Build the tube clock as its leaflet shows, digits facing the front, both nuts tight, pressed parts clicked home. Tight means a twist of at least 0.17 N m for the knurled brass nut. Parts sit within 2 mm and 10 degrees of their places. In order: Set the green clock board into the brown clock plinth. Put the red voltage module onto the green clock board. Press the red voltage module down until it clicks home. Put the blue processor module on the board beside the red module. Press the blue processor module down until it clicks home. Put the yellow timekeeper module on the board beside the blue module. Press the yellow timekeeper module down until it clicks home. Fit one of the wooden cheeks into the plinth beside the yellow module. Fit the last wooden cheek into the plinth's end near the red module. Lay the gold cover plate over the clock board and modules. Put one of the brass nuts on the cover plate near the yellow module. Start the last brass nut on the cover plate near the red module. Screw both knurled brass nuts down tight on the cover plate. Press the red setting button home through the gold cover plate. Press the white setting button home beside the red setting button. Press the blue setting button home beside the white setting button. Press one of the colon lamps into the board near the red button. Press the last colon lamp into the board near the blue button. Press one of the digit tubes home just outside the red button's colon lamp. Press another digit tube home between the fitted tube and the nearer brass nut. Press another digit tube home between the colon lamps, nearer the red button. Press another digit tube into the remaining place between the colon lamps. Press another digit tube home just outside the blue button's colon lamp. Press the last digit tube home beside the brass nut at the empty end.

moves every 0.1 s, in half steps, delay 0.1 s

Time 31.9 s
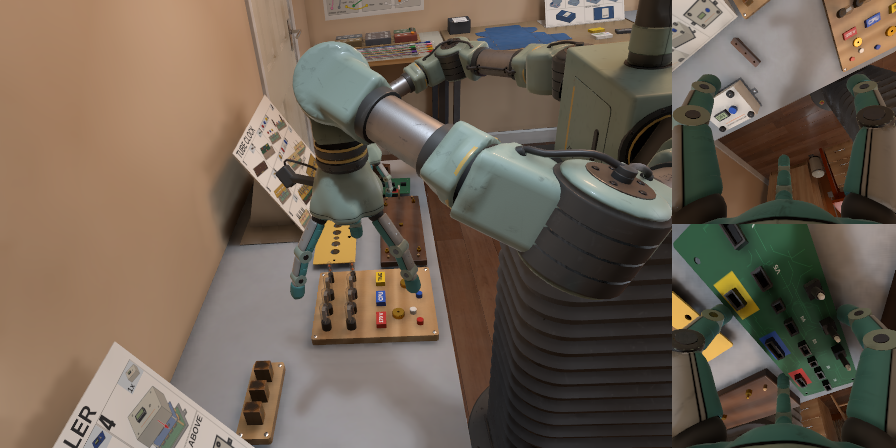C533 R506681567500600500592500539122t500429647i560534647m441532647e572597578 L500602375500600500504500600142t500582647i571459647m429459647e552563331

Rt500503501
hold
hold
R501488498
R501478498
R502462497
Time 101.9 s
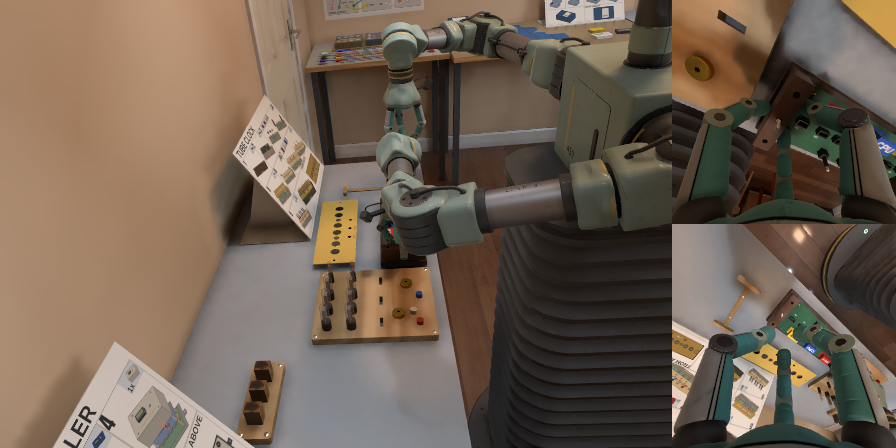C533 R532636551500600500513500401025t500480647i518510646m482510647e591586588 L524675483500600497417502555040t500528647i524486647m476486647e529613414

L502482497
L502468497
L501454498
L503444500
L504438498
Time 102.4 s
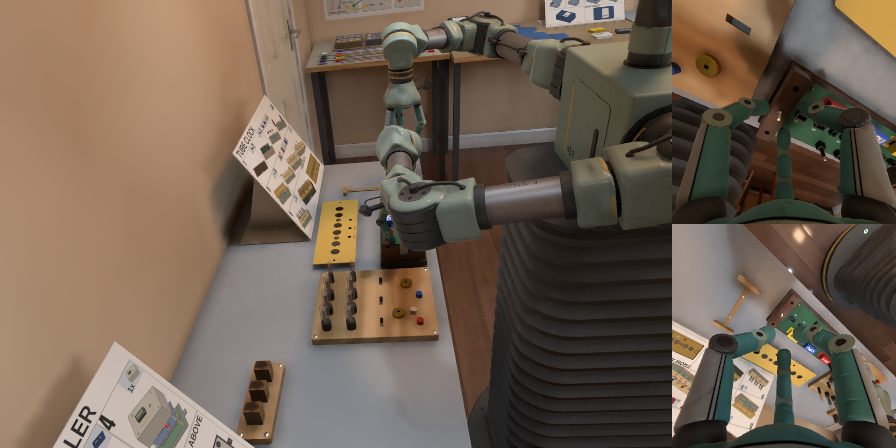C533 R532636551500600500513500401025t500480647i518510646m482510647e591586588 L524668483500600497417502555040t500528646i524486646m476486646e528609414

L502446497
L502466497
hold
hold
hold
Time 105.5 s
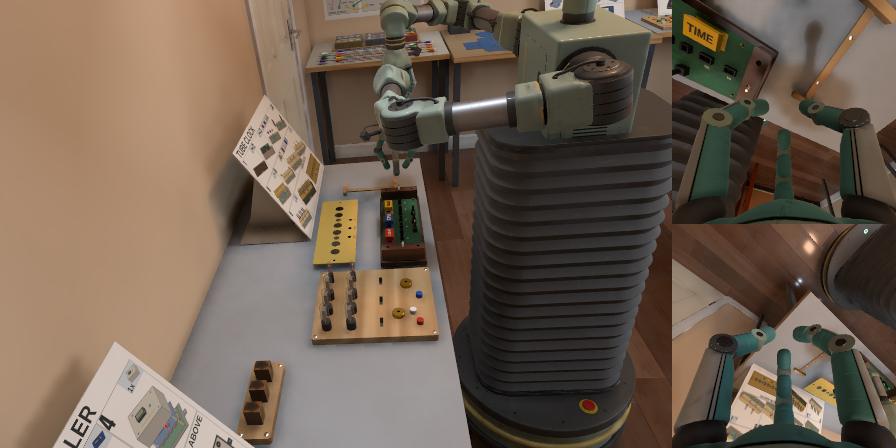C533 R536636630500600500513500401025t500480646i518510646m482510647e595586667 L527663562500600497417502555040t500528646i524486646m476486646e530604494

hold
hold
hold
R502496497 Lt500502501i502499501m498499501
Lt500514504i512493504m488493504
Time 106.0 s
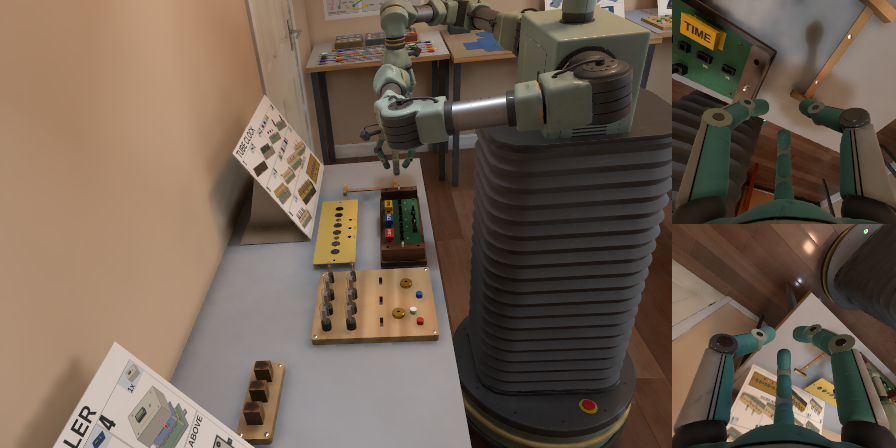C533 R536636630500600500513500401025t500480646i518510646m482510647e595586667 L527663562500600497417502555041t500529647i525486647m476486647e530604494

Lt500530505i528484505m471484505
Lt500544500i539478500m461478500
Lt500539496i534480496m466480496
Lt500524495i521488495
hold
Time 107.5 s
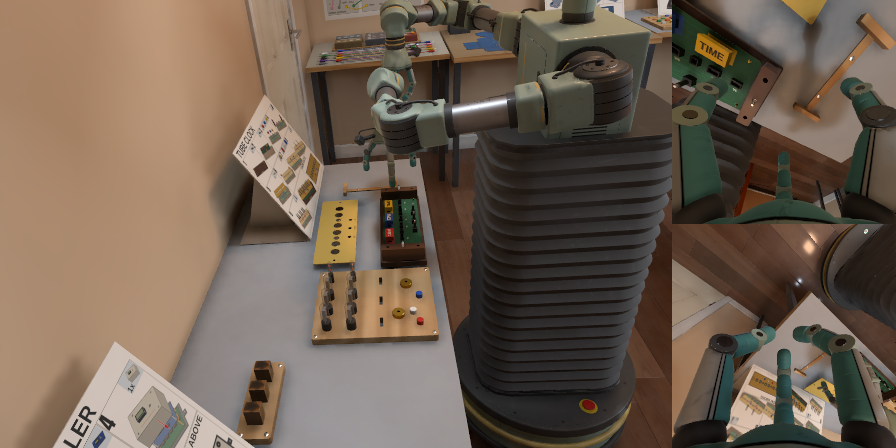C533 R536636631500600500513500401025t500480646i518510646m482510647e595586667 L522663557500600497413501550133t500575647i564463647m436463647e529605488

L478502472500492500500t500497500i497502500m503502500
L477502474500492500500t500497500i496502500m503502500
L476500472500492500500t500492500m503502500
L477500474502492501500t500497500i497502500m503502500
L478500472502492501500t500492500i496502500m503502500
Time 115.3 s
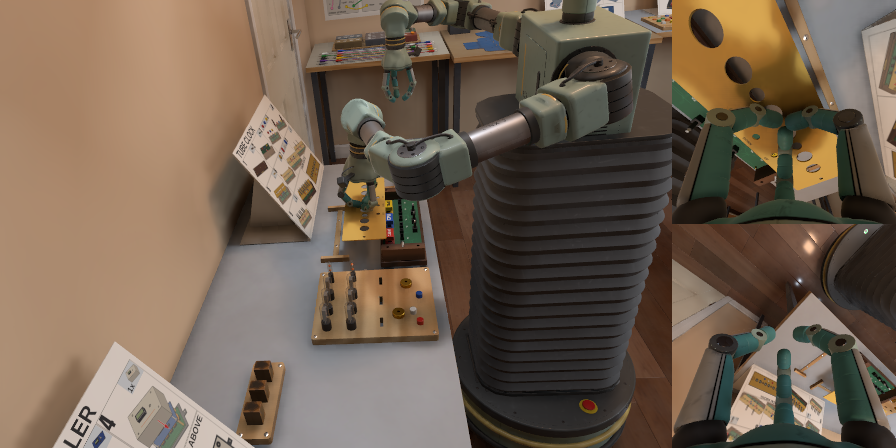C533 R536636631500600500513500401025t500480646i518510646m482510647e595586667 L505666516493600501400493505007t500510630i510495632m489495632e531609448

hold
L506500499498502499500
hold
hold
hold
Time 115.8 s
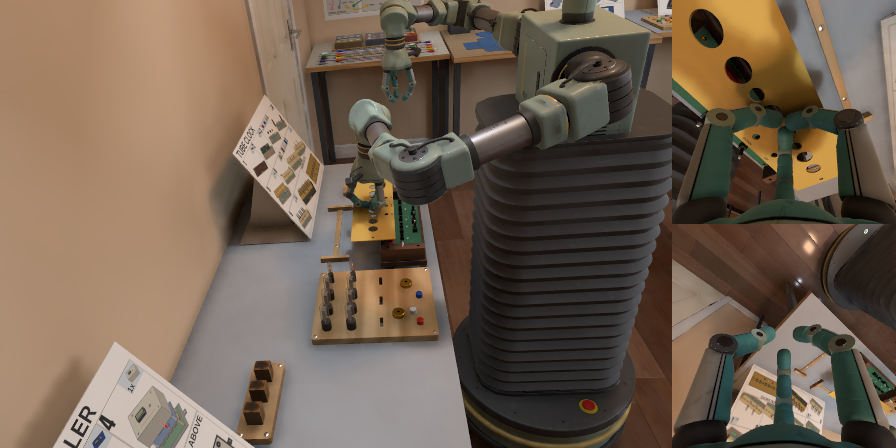C533 R536636631500600500513500401025t500480646i518510646m482510647e595586667 L507667516494600500400494506007t500510630i510495632m489495632e531610448

L520496497
L538496495
L566498494
L585498492500500503500
L582500493
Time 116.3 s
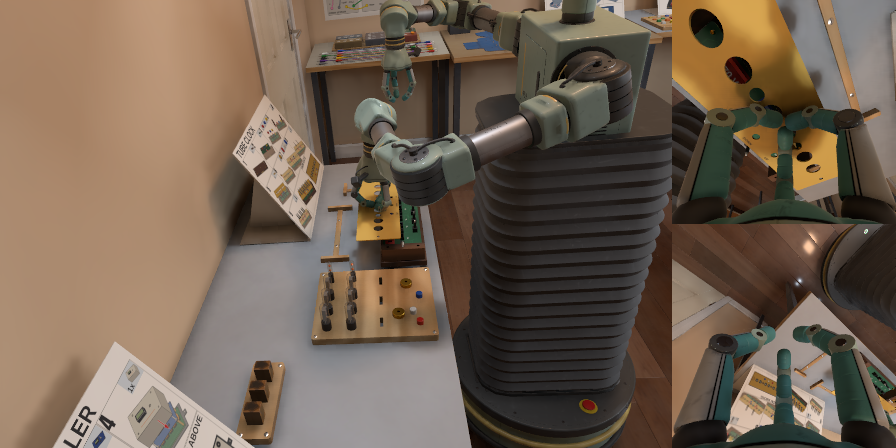C533 R536636631500600500513500401025t500480646i518510646m482510647e595586667 L513667515494600500400494506007t500510630i510495632m489495632e532611446

L566498494
L541498495
L520498497
L507506497
L504514498
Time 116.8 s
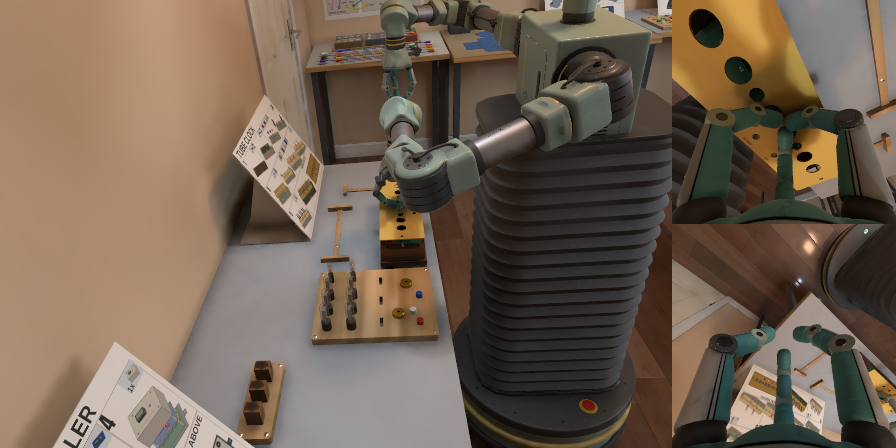C533 R536636631500600500513500401025t500480646i518510646m482510647e595586667 L524667515492600500400492506007t500510630i510495632m489495632e533612444

L504516498
L503514500
L501510498
L501510498
L501514498
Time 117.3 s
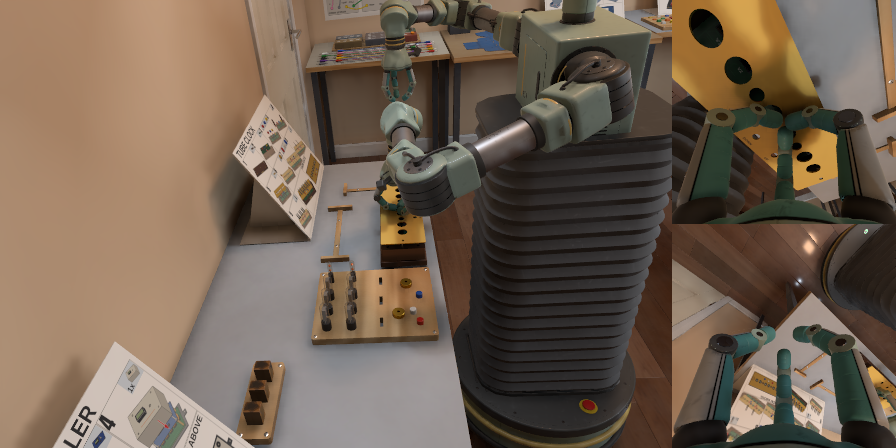C533 R536636631500600500513500401025t500480646i518510646m482510647e595586667 L524671515493600500400493506007t500510630i510495632m489495632e533614444

L501518498
L502516497
L502510497
hold
L501500498
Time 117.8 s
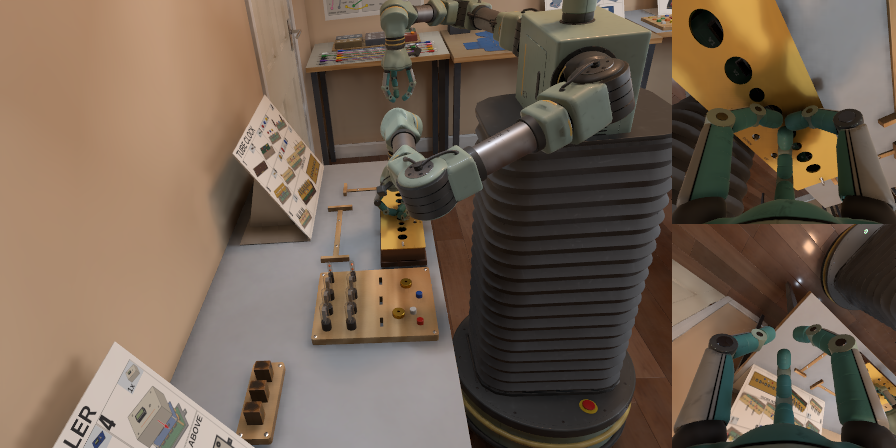C533 R536636631500600500513500401025t500480646i518510646m482510647e595586667 L524674514493600500400493506007t500510630i510495632m489495632e534616444

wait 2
Lt500501501i497500498m503500498
Lt500504501i501498499m500498499
Lt500507502i504496500m496496500
Lt500508503i505496501m495496501
Lt500507503i505497501m495496501
Lt500506503i504497502m495497502
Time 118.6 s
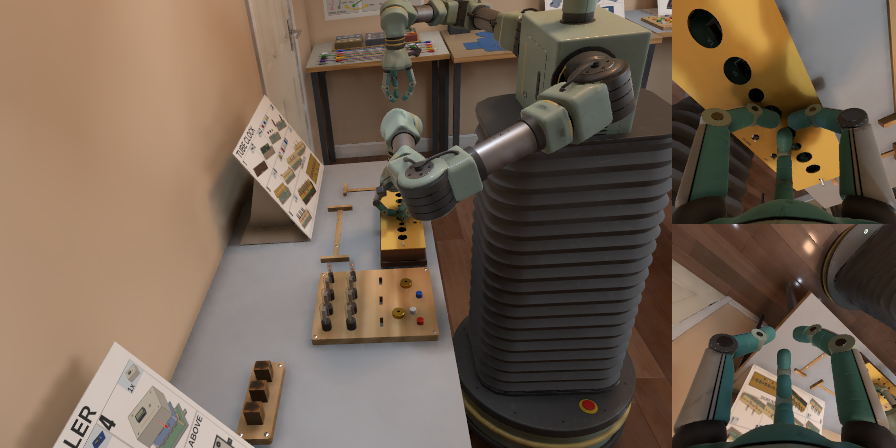C533 R536636631500600500513500401025t500480646i518510646m482510647e595586667 L524674515492600500400492506015t500515631i514492632m486492632e534616444

Lt500505503m496497502
Lt500505503i503498502
Li503498501
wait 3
L504494498t500503503
L504486495
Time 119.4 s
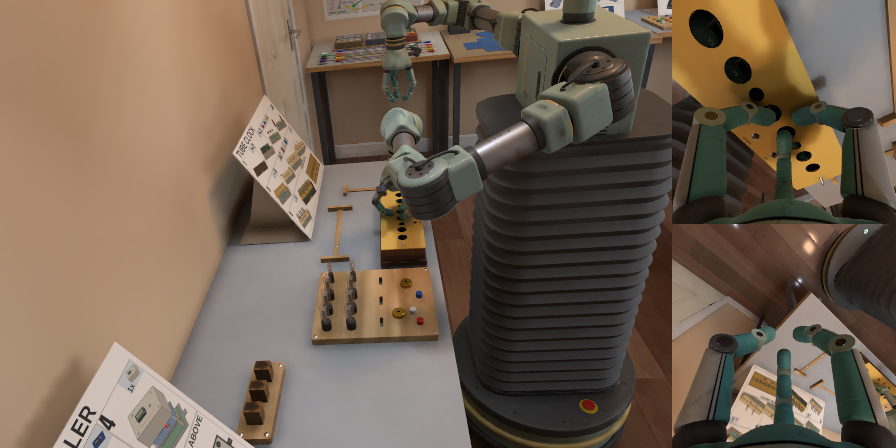C533 R536636631500600500513500401025t500480646i518510646m482510647e595586667 L524674515492600500400492506022t500519632i517490632m484491632e534616444

L503480485500504500500i501499501
L501474468500508500500t500501500
L500474436498516499500t500499498m500500499
L502476405498524496500t500500498i500500499
L501482380498530496500
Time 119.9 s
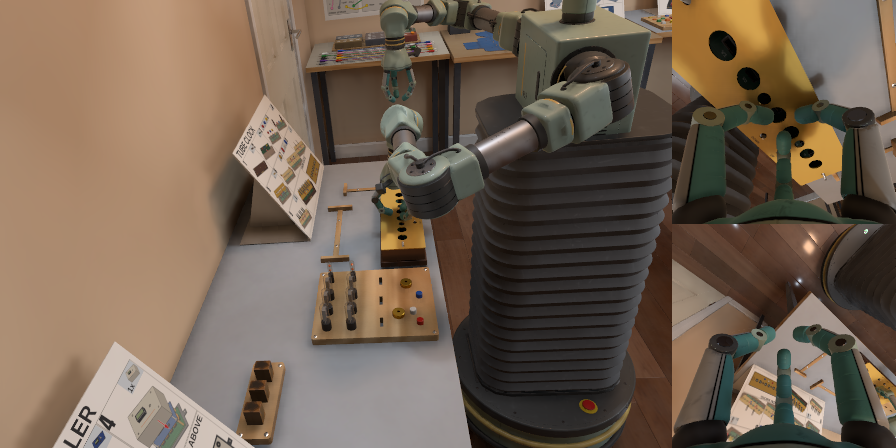C533 R536636631500600500513500401025t500480646i518510646m482510647e595586667 L523670508493600500401493511026t500521633i518489633m482489633e536612436

L502486371499532494500t500501500i502499500m498499500
L500490367499532494500t500501500i502499500
L500494367499532494500t500502500i502499500m498499500
L500498367499534494500
L502504368499534494500t500502500i502499500m498499500
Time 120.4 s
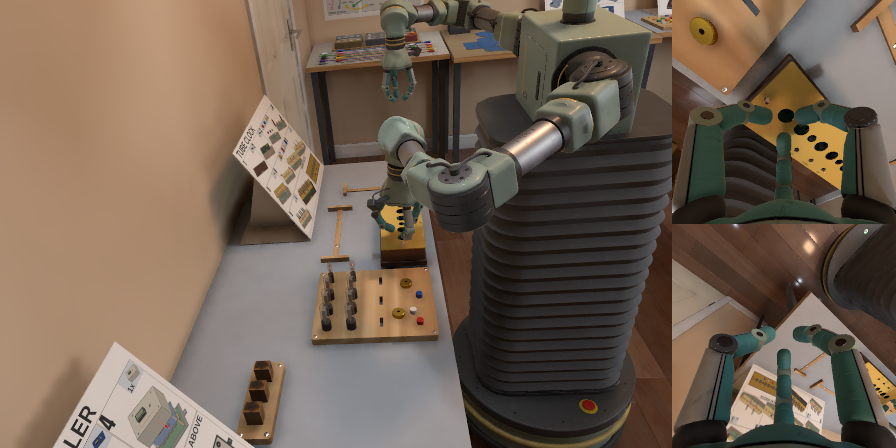C533 R536636630500600500513500401025t500480646i518510646m482510647e595586667 L523668482497600500406497534030t500523633i520488633m480489633e549605413

L501514372498532496500
L501524382498530496500
L500532411500522497500
L500532446501514498500
L502524474
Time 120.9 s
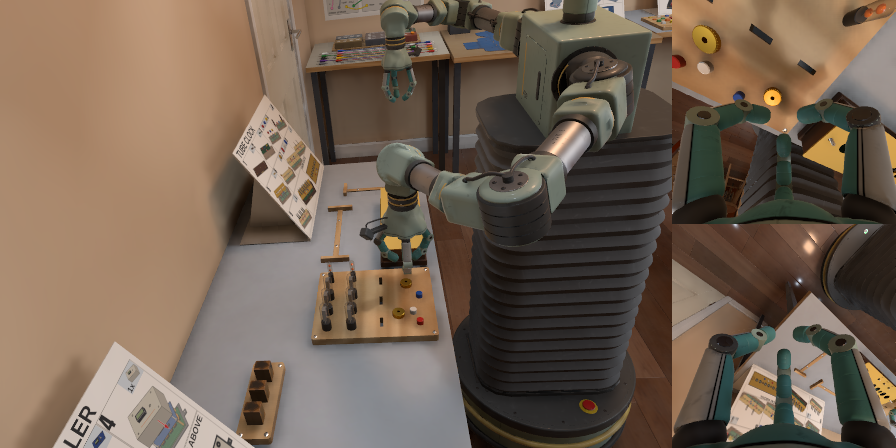C533 R536636630500600500513500401025t500480646i518510646m482510647e595586667 L523672458500600500415500552033t500524633i521487633m479488633e562603400

hold
hold
hold
hold
L502514501
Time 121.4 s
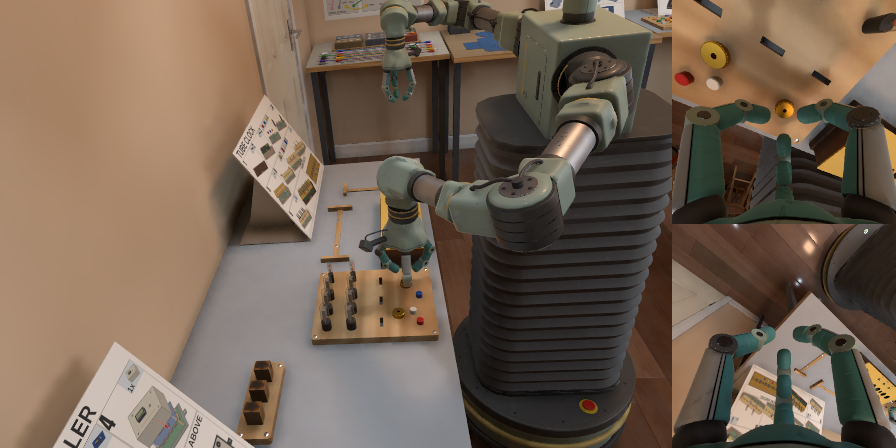C533 R536636630500600500513500401025t500480646i518510646m482510647e595586667 L523675456500600501416500554033t500524633i521487633m479488633e563603399

L499530502
L499540502
L500536500497500500500
L501522498
L503510500
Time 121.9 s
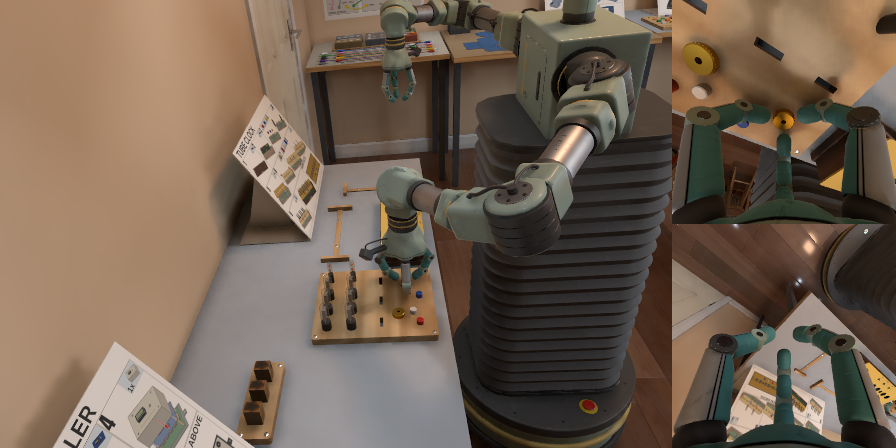C533 R536636630500600500513500401025t500480646i518510646m482510647e595586667 L522681457500600500416500554034t500524633i521487633m479488633e562607401

L503502500
Lt500495500i496502500m504502500
Lt500494500i496503500m504503500
Li496503500m504503500
Lt500496500i496503500m505503500
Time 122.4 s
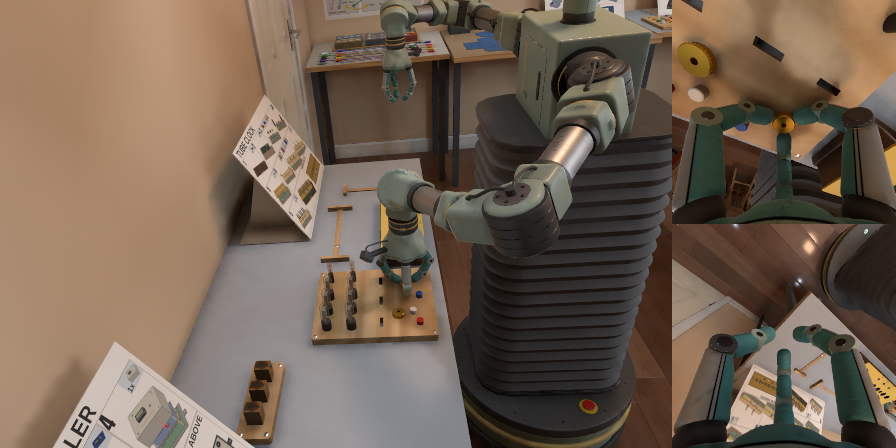C533 R536636630500600500513500401025t500480646i518510646m482510647e595586667 L522682457500600499416500554024t500519633i518490633m482490633e562607401

Lt500499498i497502498m503501498
Lt500497497i494503496m506503496
Lt500495496i491505494m508505494
hold
hold
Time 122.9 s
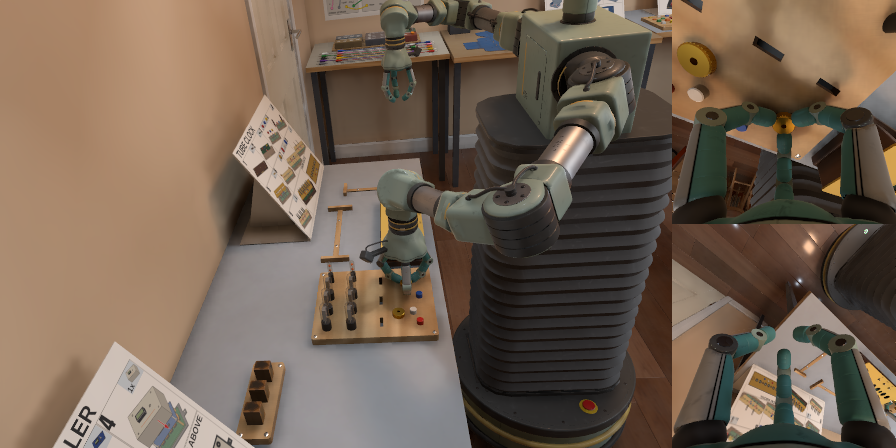C533 R536636630500600500513500401025t500480646i518510646m482510647e595586667 L522682457500600499416500554020t500518631i516491632m485492631e562607401

hold
L503490500m507503496
L502480501
L501466506
L503454517
L503444547
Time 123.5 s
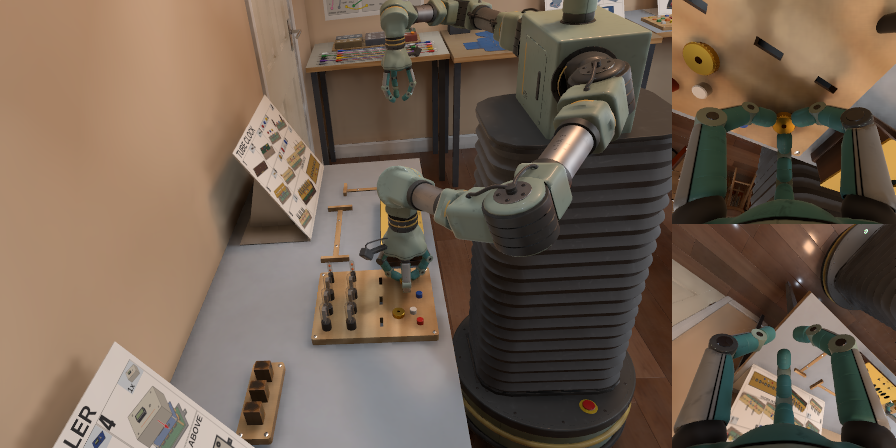C533 R536636630500600500513500401025t500480646i518510646m482510647e595586667 L522679457500600499416500554020t500518631i516491632m485492631e561605401

L505440578
L506446608
L507456624
L506466631
L508474632
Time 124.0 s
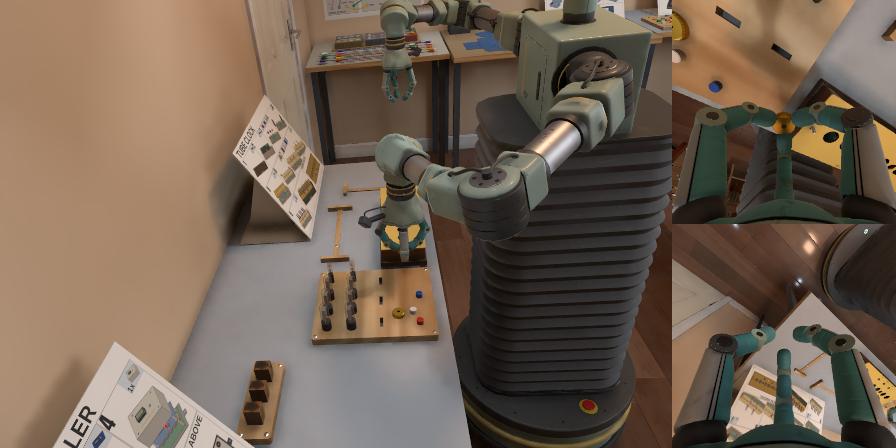C533 R536636630500600500513500401025t500480646i518510646m482510647e595586667 L523668478500600499416500554020t500518631i516491632m485492631e548603413

L508480632
L508486635i493506495m507504496
L508488635
L508492635
L507492634
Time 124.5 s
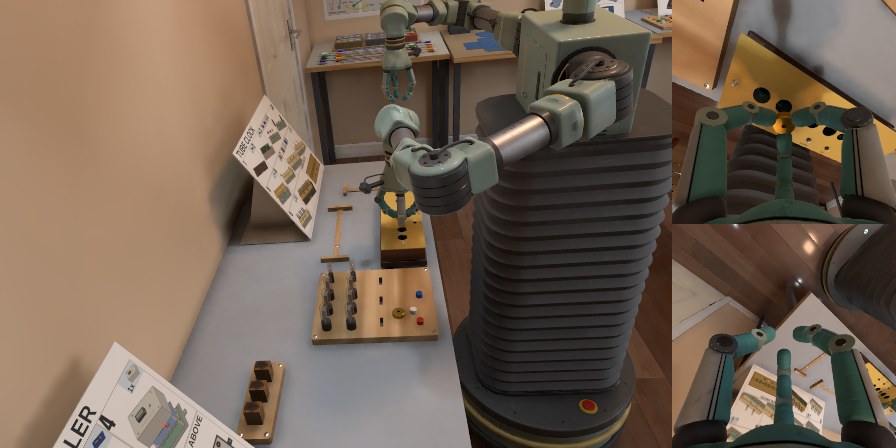C533 R536636631500600500513500401025t500480646i518510646m482510647e595586667 L525665503500600499416500554020t500518632i516492632m485492631e534605437

L507494634
L510494633e469514631
L510496633
L509500630
L508504622
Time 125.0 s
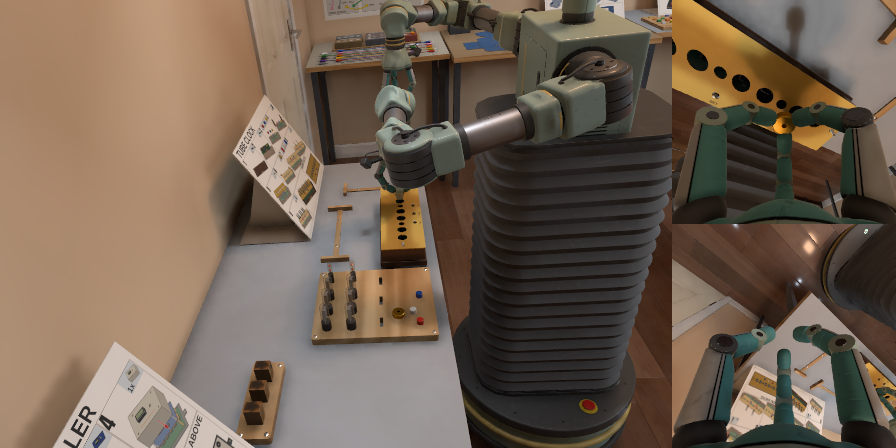C533 R536636631500600500513500401025t500480646i518510646m482510647e595586667 L526665532500600499416501554020t500518632i516492632m485492631e528607465

L507510596
L505512565
L504510532
hold
hold
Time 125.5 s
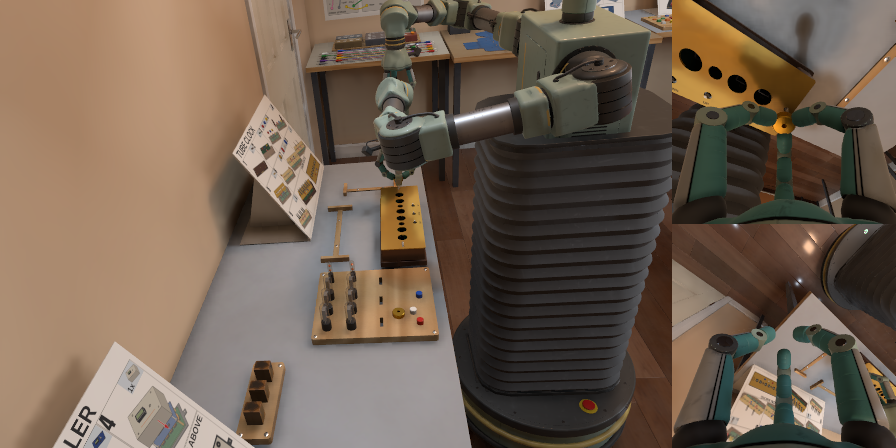C533 R536636631500600500513500401025t500480646i518510646m482510647e595586667 L527667548500600499416501554020t500518632i516492632m485492631e528608478

hold
hold
hold
L500498497
L500500497
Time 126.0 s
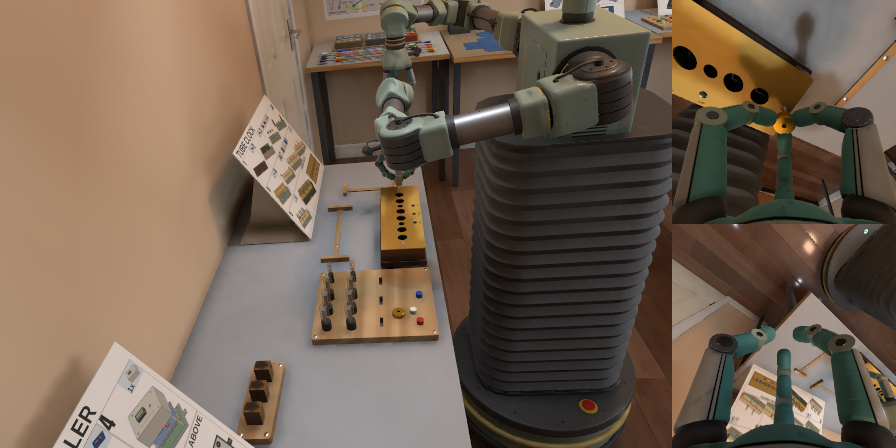C533 R536636631500600500513500401025t500480646i518510646m482510647e595586667 L527667549500600499416500554020t500518632i516492632m485492631e528608478

L500508497
L502516497
L502518497
L502514497
L501510498
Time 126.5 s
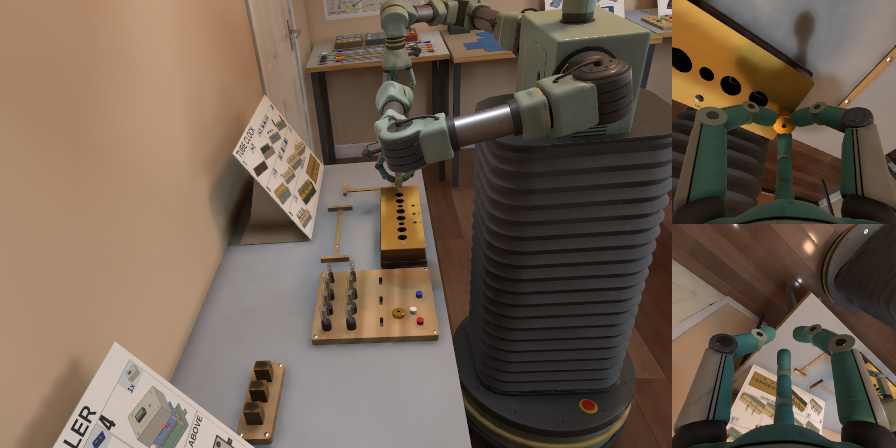C533 R536636631500600500513500401025t500480646i518510646m482510647e595586667 L527670548500600499416500554020t500518632i516492632m485492631e528610478

L501510498m506504497
L501512498
L502512497
hold
hold
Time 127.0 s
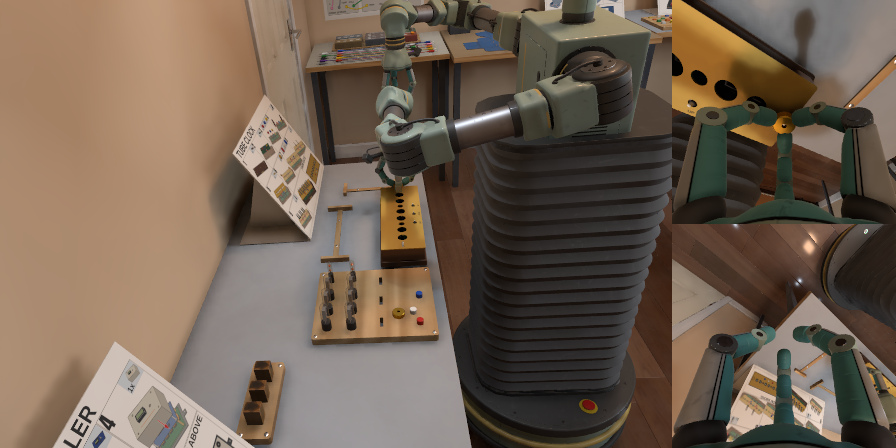C533 R536636631500600500513500401025t500480646i518510646m482510647e595586667 L527672548500600499416500554020t500518631i516492631m485492632e529612478

Lt500494497i491506494m507505495
L501502498
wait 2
L501500498
Lt500496498i493504496m505503497
Lt500498499i498502499m502501499
Lt500501500i501500500m499500500
Lt500502500i502499500m498499500
Lt500503500i502499500m498499500
Li502499500m498499500
hold
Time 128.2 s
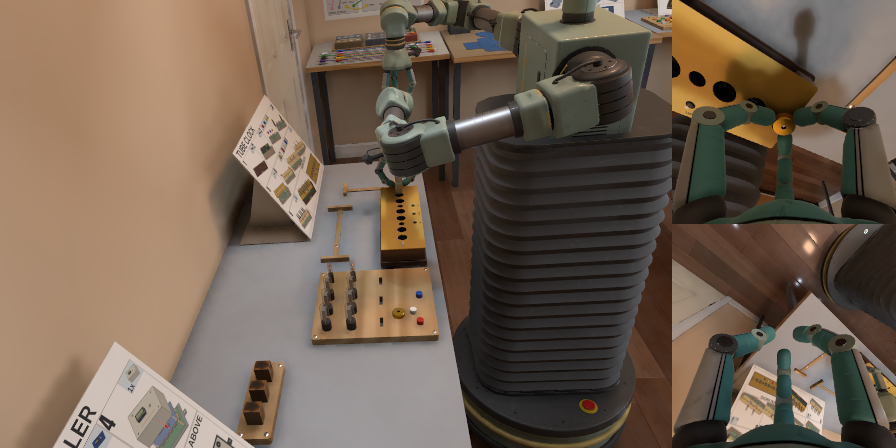C533 R536636631500600500513500401025t500480646i518510646m482510647e595586667 L527673548500600499416500554025t500521631i518490632m482491632e529612478

hold
L504494498t500501501m499499501
L504488498i501499501m499498501
L502478494t500501501
L501470478500498500500
L497466456500496500500
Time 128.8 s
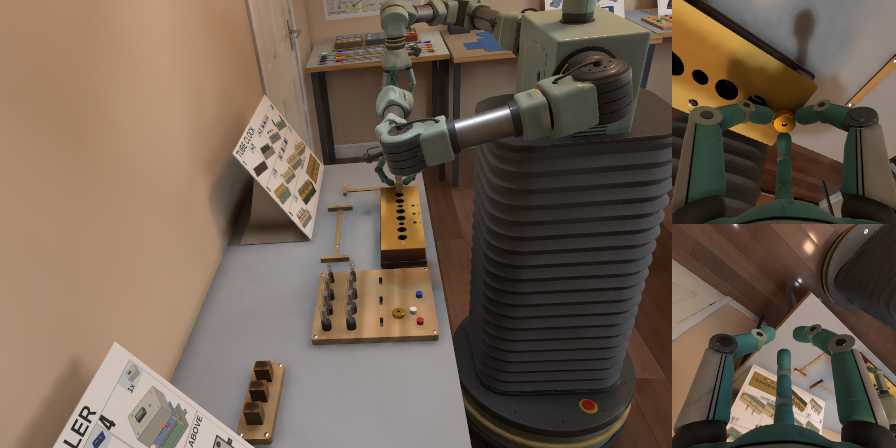C533 R536636631500600500513500401025t500480646i518510646m482510647e595586667 L527670547500600499416500553029t500523633i520489632m481489632e528610478

L494472419500490500500
L492480385500486500500t500501500i501499500m499499500e504498392
L491490363500482500500
L491494353500480500500
L492498351500480500500
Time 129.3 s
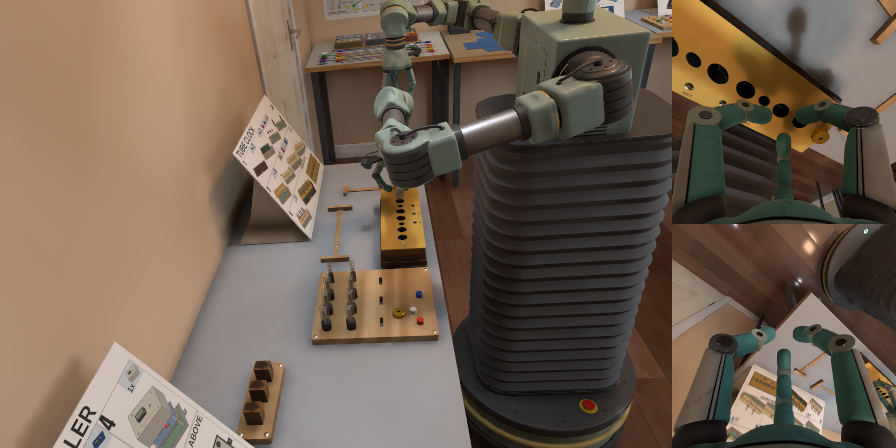C533 R536636630500600500513500401025t500480646i518510646m482510647e595586667 L525667526500600499411500545031t500523633i521488632m480488633e529609456

L491498353500480500500
L491498353500482500500
L489498351500482500500
L489498351500482500500
L491498350500480500500t500501500m499500500
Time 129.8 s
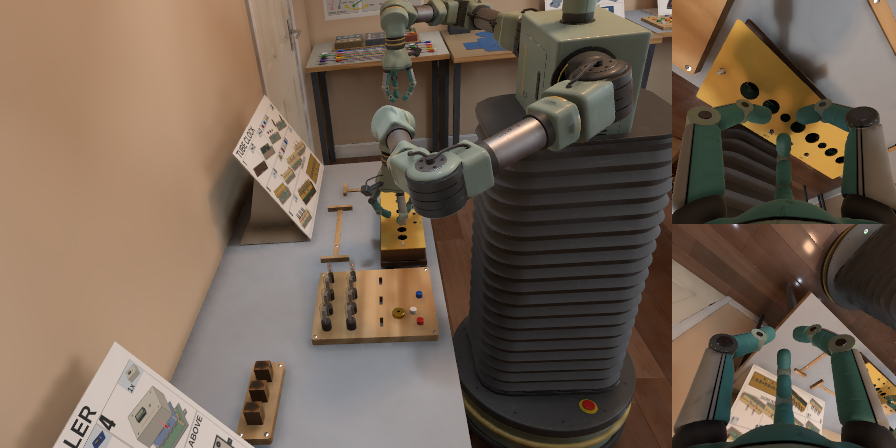C533 R536636631500600500513500401025t500480646i518510646m482510647e595586667 L522667495500600500405500533031t500523633i521488632m480488633e539607427

L489498351500480500500
L491496353500480500500
L491496353500480500500
L491496353500480500500i501499500
L489498351500482500500
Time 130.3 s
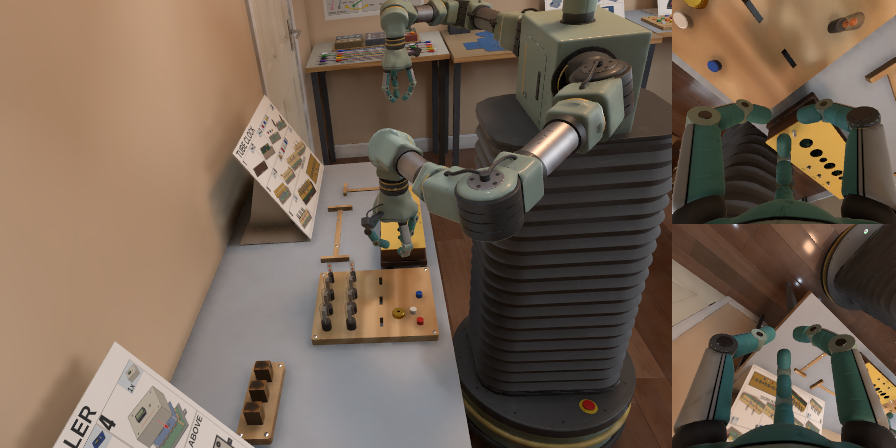C533 R536636630500600500513500401025t500480646i518510646m482510647e595586667 L519667462500600500402500517033t500524633i521488633m479488633e556604405

L489500351500482500500
L490512357500482500500
L492524368498482499500
L495536405
L497540443499492502500
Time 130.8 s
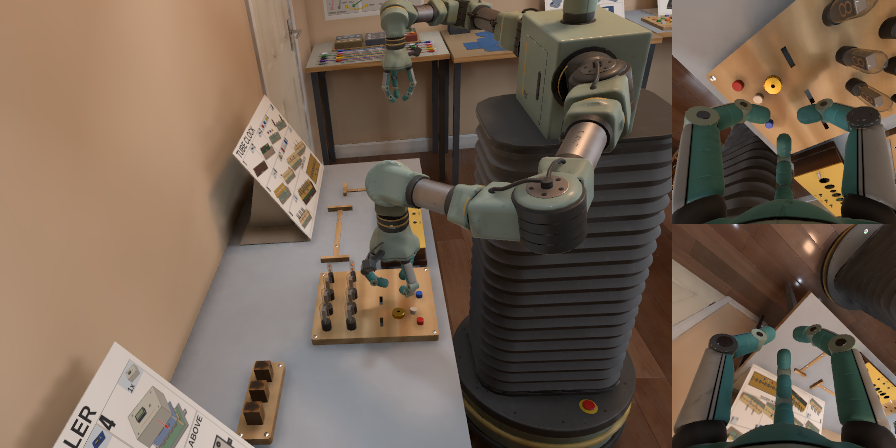C533 R536636630500600500513500401025t500480646i518510646m482510647e595586667 L516670437500600500400500506033t500524633i522487633m479488633e571602393

L499530477
L500516493499498502500
hold
hold
hold
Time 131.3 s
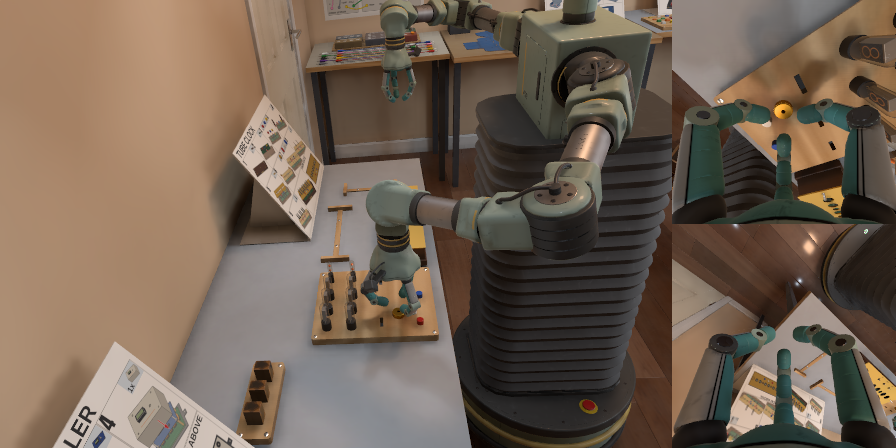C533 R536636630500600500513500401025t500480646i518510646m482510647e595586667 L516674434500600500400500505033t500524633i522487633m479488633e572603393

L503514500
L504530501
L504542501
L503538502
L502524501
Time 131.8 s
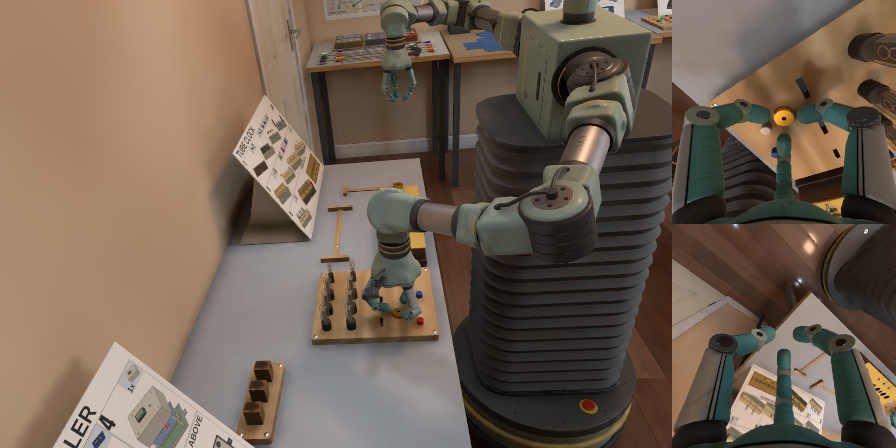C533 R536636630500600500513500401025t500480646i518510646m482510647e595586667 L516681434500600500400500505033t500524633i522487633m479488633e572606394

hold
hold
L503498500t500496500i496502500m504502500
Lt500495500
Li496502500m504502500
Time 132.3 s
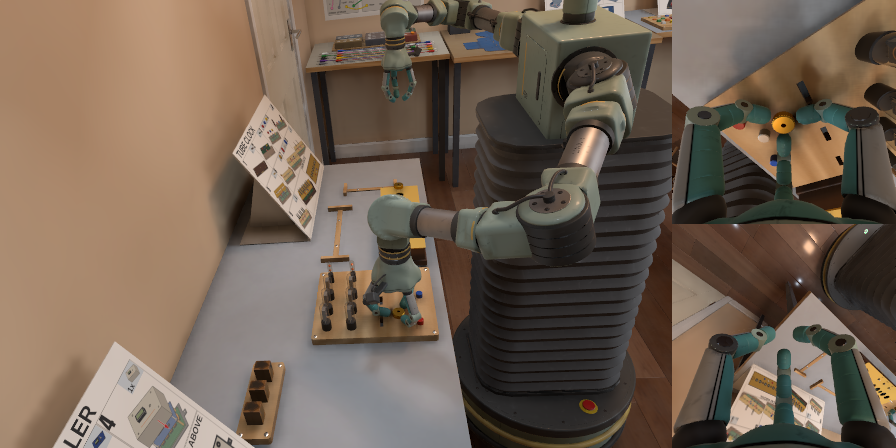C533 R536636630500600500513500401025t500480646i518510646m482510647e595586667 L516682434500600500400500505028t500521633i519489633m481489633e572606394

Lt500497500i496503500m504503500
Lt500497500i496502500m503502500
Lt500500499i498501499m502501499
Lt500498497i495503496m506503496
Lt500495496i491505493m510505493
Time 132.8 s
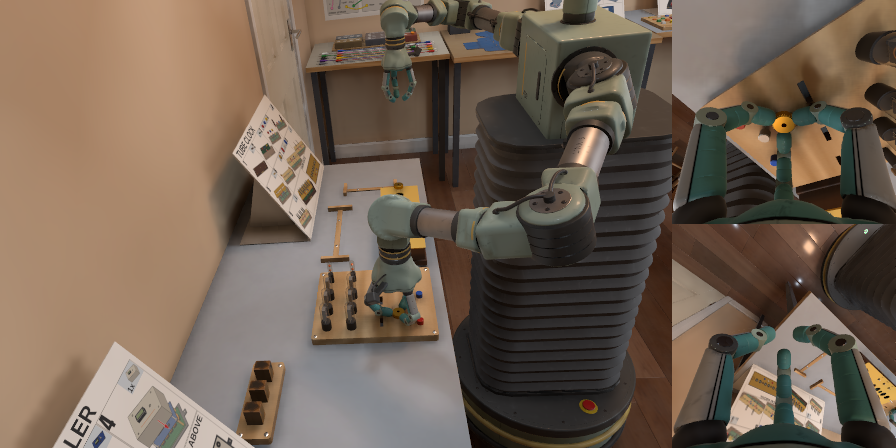C533 R536636630500600500513500401025t500480646i518510646m482510647e595586667 L516682434500600500400500505022t500519632i516491632m484491632e572606394

Lt500494496i491505493m510506493
Li491504495m509505494
hold
hold
L502490501
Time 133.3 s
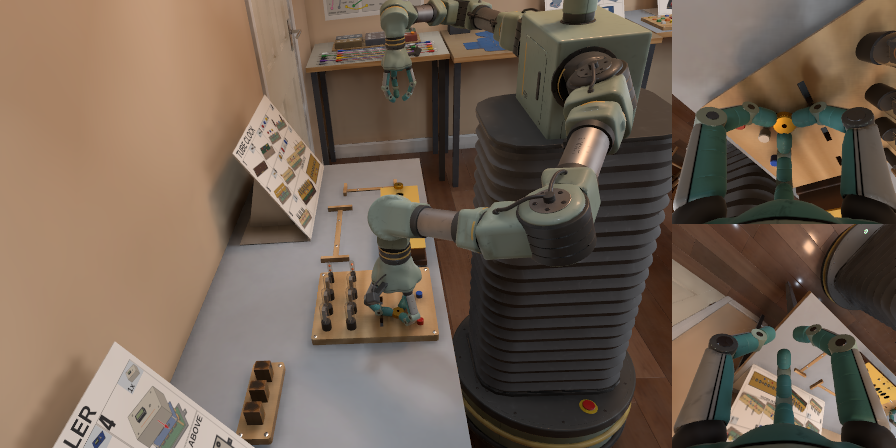C533 R536636630500600500513500401025t500480646i518510646m482510647e595586667 L516682434500600500400500505020t500518631i516492631m485492631e572606394

L502480501
L503468510
L505460524
L510456557
L514454589
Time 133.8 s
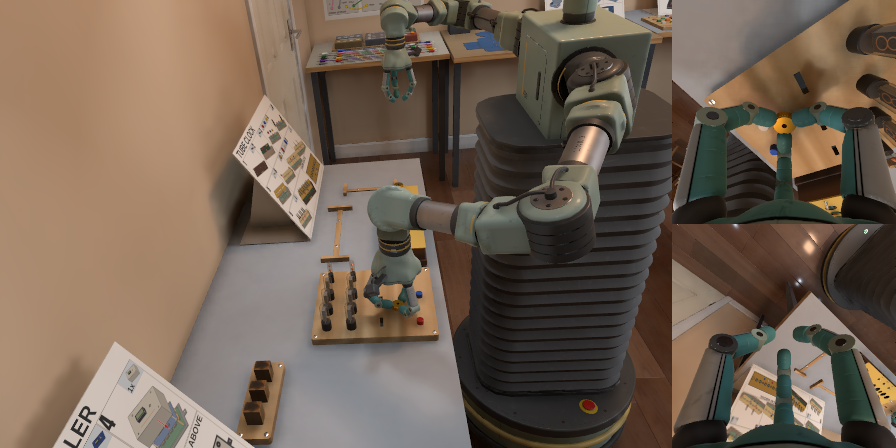C533 R536636630500600500513500401025t500480646i518510646m482510647e595586667 L517676437500600500400500505020t500518631i516491631m485492631e571605394

L517456616
L518458625
L520462629
L520462629
L522466627
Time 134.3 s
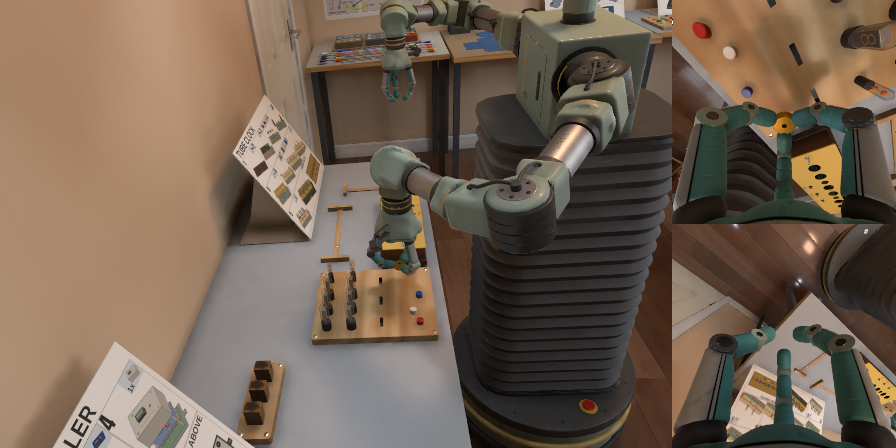C533 R536636630500600500513500401025t500480646i518510646m482510647e595586667 L520668462500600500400500505020t500518631i516491631m485492631e558605403

L519472620
L516490593
L511504563
L508510530
hold
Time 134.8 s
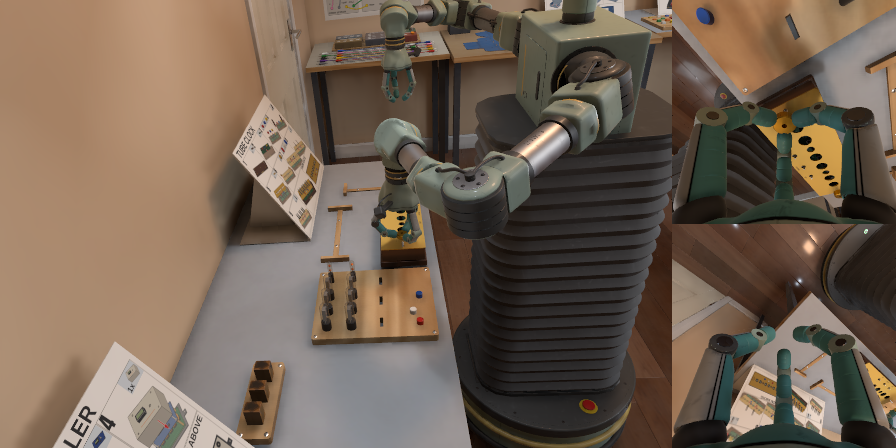C533 R536636631500600500513500401025t500480646i518510646m482510647e595586667 L523666481500600499400500505020t500518631i516491631m485492631e548607415

hold
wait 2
L501498498
L500500497
L500508497
L501516498
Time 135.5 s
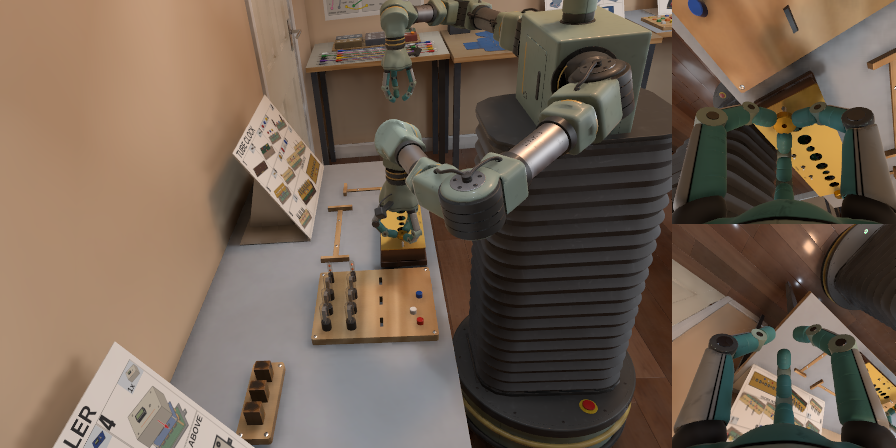C533 R536636631500600500513500401025t500480646i518510646m482510647e595586667 L523667481500600500400500505020t500518631i516491631m485492631e548608415

L501518498
L503514500
L501510498
L503510500
L501512498
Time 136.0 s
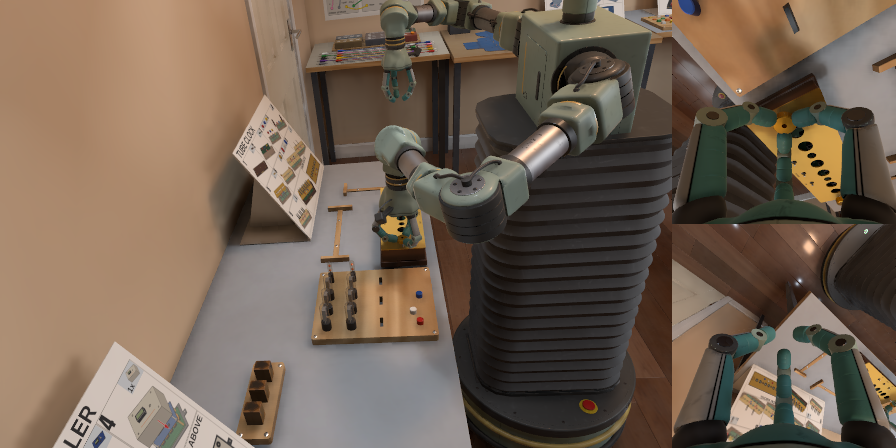C533 R536636630500600500513500401025t500480646i518510646m482510647e595586667 L523670481500600500400500505020t500518631i516491631m485492631e548610415

L503514500
L501510498
L501506498
hold
hold
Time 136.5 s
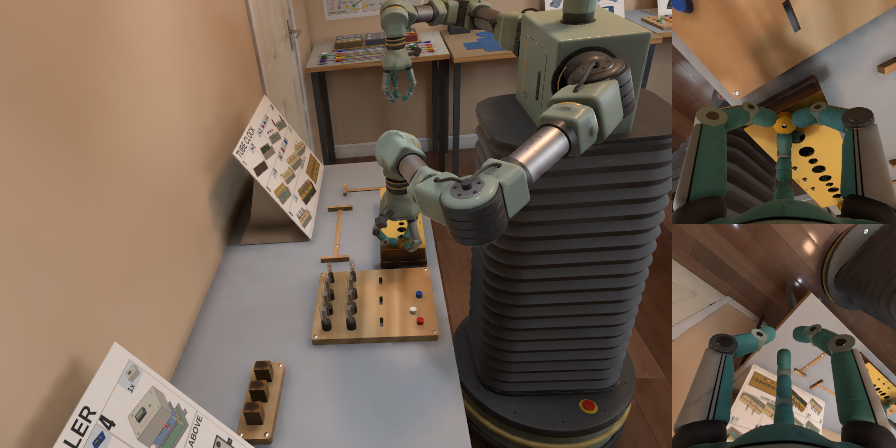C533 R536636631500600500513500401025t500480646i518510646m482510647e595586667 L523673481500600500400500505020t500518631i516491631m485492631e548611415

Rt500497501i503501501m498501501
Rt500482505i515509505m485509505
Rt500463506i529516506m472516506
Rt500455501i538522502m462522502 Lt500495498i491505494
Rt500462497i533519498m468519498
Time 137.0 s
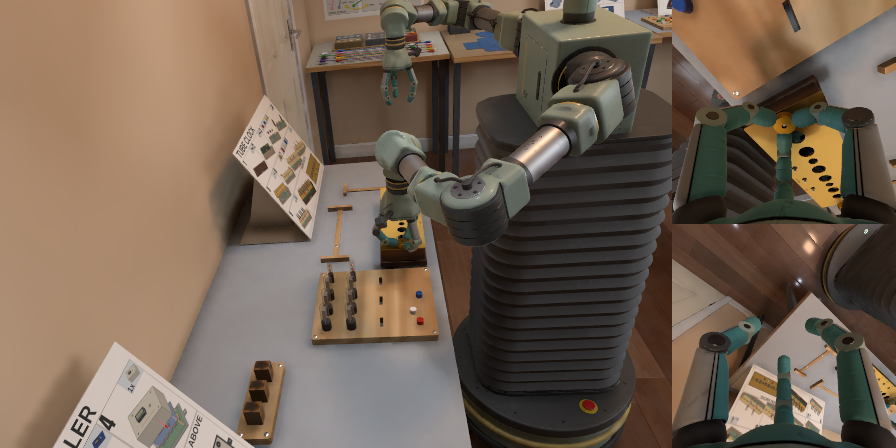C533 R536636631500600500513500401089t500444653i544525653m456525653e595586667 L523673481500600500400500505020t500518631i516491631m485492631e548611415

Rt500477495i522513495m477513495
Rt500487496i515509495m484509495
Rt500493497
Rt500497499
Rt500498500
